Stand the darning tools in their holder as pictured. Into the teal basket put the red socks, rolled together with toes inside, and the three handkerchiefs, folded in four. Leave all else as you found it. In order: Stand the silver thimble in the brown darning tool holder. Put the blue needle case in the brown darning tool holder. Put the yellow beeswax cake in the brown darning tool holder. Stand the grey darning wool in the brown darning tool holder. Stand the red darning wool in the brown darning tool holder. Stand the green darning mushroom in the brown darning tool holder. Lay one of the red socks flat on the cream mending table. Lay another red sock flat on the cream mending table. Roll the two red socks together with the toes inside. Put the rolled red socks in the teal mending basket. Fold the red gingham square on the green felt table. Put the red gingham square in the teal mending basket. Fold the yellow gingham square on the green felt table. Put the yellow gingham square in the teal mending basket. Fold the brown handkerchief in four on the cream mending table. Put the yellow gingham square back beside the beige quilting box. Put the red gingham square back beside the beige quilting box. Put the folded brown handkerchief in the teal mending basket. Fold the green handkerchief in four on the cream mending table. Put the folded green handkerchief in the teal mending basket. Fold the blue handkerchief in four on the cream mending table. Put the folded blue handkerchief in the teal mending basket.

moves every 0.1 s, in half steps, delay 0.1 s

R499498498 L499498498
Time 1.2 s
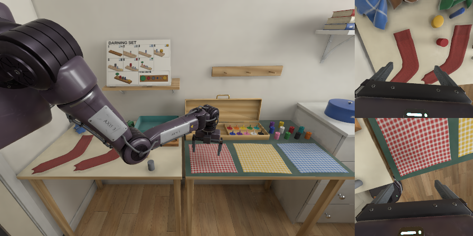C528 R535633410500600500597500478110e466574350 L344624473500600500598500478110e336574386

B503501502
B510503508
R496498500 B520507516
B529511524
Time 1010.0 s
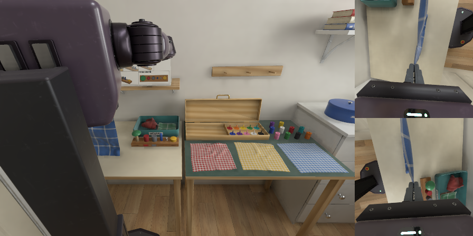C528 R409605446486597519505481598002e487515450 L347599447514597519501519402002e300521372

hold
L502498496
hold
hold
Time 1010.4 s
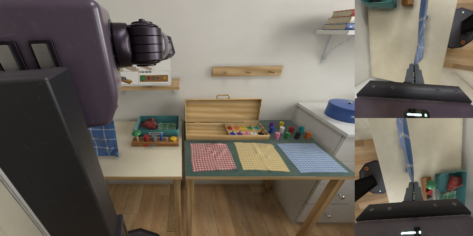C528 R409604444486597521505480598002e486515450 L347598445514597521501521402002e299520369

hold
hold
R503498494
R502498492 L502498496
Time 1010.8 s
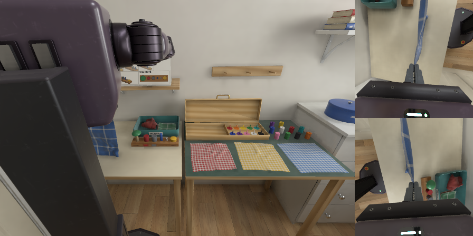C528 R409604444486597520505480598002e486515450 L347598445514597520501521402002e299520368

L502498496
hold
hold
hold
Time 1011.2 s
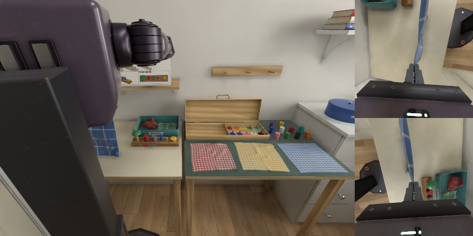C528 R409604443486597520505480598002e486515450 L347598445514597520501520402002e299520368

hold
hold
hold
hold
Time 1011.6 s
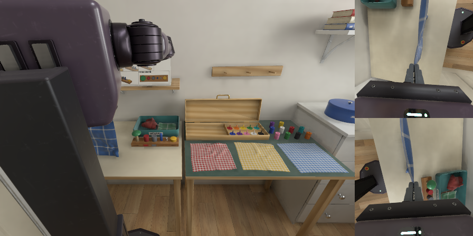C528 R409604443486597520505480598002e486515450 L347598445514597520501520402002e299520368

hold
hold
R502504508 L501502506498500501500
R500510516497500499500 L500508516496500500500
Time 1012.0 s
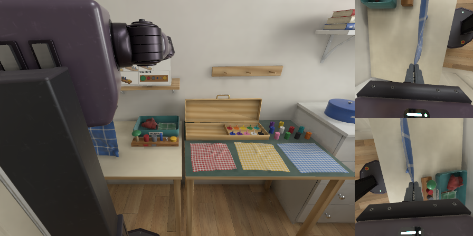C528 R409604443486597520505480598002e486515450 L347599445514597520501520402002e299520368

R501514521493500500500 L500510523493500500500
R500514523491500501500 L501512525493500500500
R499514526492498502500 L498514524491502501500
R497512527492498502500 L496516525492502502500
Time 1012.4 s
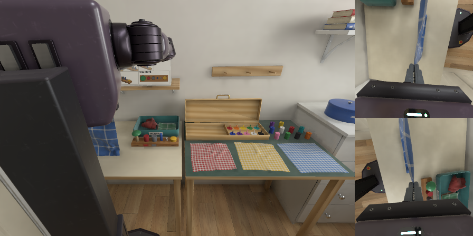C528 R408607449487598515505485599002e487517450 L346602450514598515500515401002e302522375

R498512532491498501500 L498518532494502501500
R498516536491498501500 L498526536491500501500
R500524544489498502500 L498538543488500500500
R503532552488500500500 L500548551488502500500
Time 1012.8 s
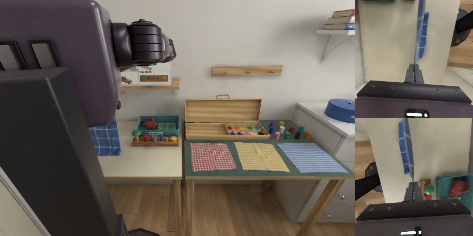C528 R407611456486599508503492600002e487518450 L345607458514599508499508400002e307524384

R504540558488500500500 L501554557489502502500
R505542555491498501500 L502552555492502502500
R505526532 L503530533
hold
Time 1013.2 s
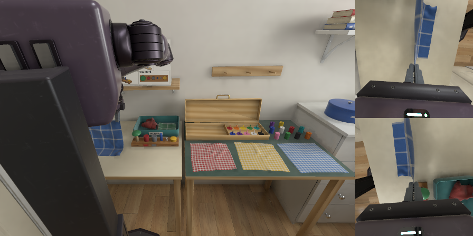C528 R408620469486599500503501600002e484522449 L345619470514599499498500400002e319528400

hold
L500496493
hold
hold
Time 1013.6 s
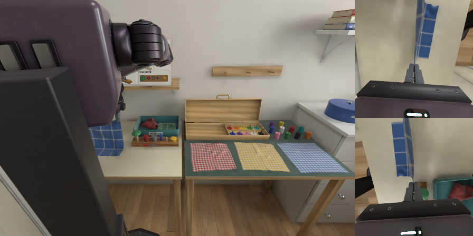C528 R408620468486599501503500600002e484522449 L345619470514599501498501400002e320528401

R502502503 L504500502
R502502503 L504500502
hold
L501498497
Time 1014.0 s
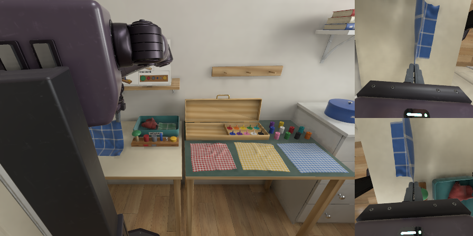C528 R408620470486599500503500600002e483522449 L345619471514599500498501400002e321528401

hold
R502498499
hold
hold
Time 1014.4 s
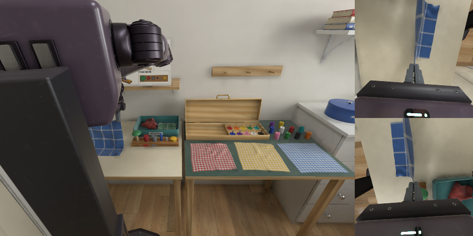C528 R408620469486599501503500600002e483522449 L345619471514599500498501400002e321528401

hold
hold
hold
R509520516500502500500e484506500 L508520521498502501500
R513540534500506500500e482512497 L513542546500504500500
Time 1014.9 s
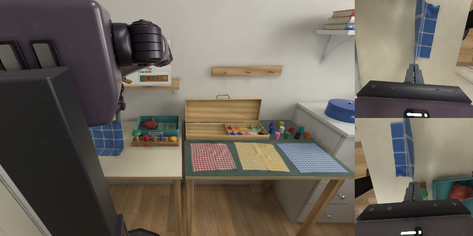C528 R407620470486599500503500600002e483522449 L345619471514599500498501400002e321528401

R513550541503506501500 L515550554504506500500
R508548537507506500500 L509546543507504500500
R504540523512504500500 L506538526512500500500
R502528508513504499500 L502528511514500501500
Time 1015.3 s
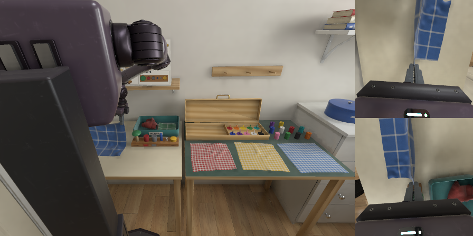C528 R409630478486599503507498600002e479526448 L347630482514599501495502400002e337532411

R499516491518502499500 L498518489516498500500
R498510478520502498500 L496510474520496498500
R499510466522502498500 L497512463522496498500
R499514459525502499500 L500514456527496498500
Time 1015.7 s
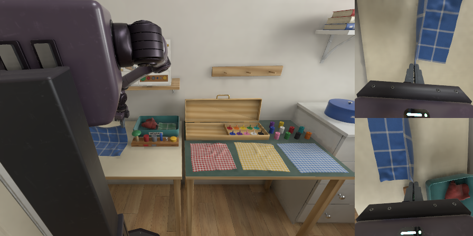C528 R409635477487598515509486599002e480529448 L347635482514598514496514401002e328536404

R500522456530504499500 L502520452531496498500
R499528454532504500500 L501528451531496498500e447514418
R499536452532504500500e472530488 L499536452531494498500
R500538456530504499500 L499538454530494499500
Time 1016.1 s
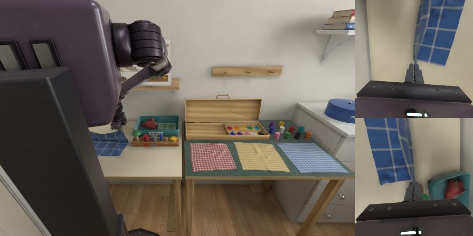C528 R408640468489593536511465593002e481533446 L346640472514593535499535406002e313539385

R498524473518502499500 L501526469520496498500
R501508490506500499500
hold
hold
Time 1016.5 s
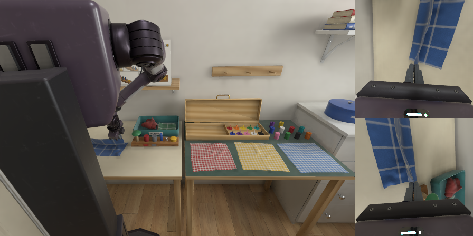C528 R408645462490587549512452587002e476538444 L345645465514586548503548412002e309542375

hold
hold
R501496495 L500496496
R501494495 L500494493
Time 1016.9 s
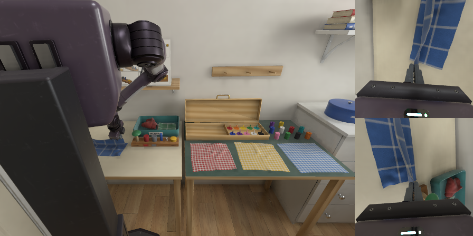C528 R408646462490587549512452587002e476538444 L346645466515587548503548412002e309542375

R502496496
hold
hold
R502522480512504500500 L503524485512500500500
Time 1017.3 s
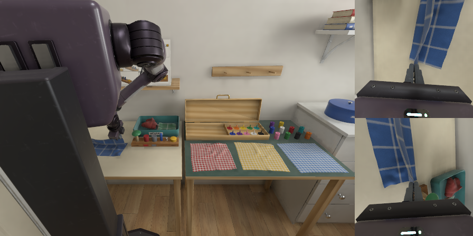C528 R408645462490587549512452587002e476538444 L346645465515587548503548412002e309541374

R504546463525506499500 L502548468523500500500
R501554458530506499500 L500556461527500498500
R498550462527506498500 L498548469527498498500
R500546468522506498500 L498546473522498498500
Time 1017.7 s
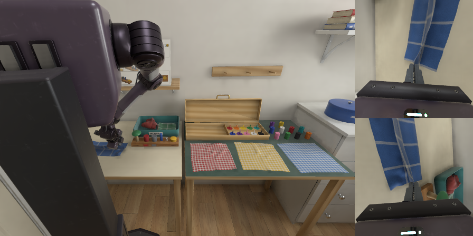C528 R408655455494578563514439578002e470546439 L345654460515578561503561421002e310546369

R500540477516504500500 L499540479518500499500
R501530483509502499500 L504530486512500500500
R502520487504502500500 L503520489505500501500
R503510494503500501500 L502510492503500501500
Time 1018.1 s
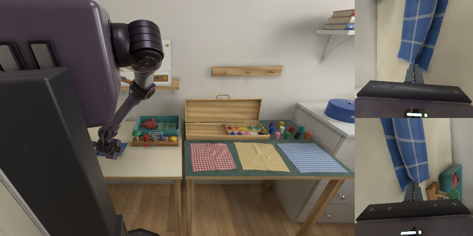C528 R408663451496571571516431570002e463554431 L345662456515571569504570428002e314553366

hold
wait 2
R502498499
hold
L503498501
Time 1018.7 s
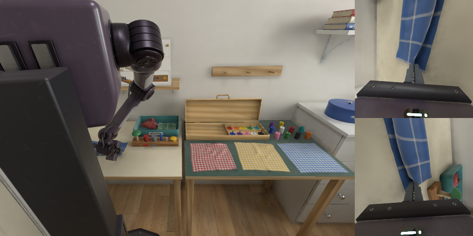C528 R407664450496570571516430570002e462555430 L345663455515570570504570429002e315554365

R503500501
L503498501
hold
hold
hold
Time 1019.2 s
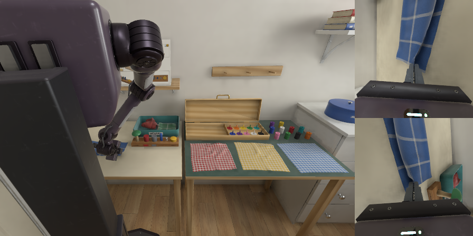C528 R408664450496570571516430570002e462555430 L345663456515570570504570429002e315554365

R503494501500500500518 L503496501500500500518
R503492505 L503492505
R504492507 L501490506
R503492505 L501492506
L501494502
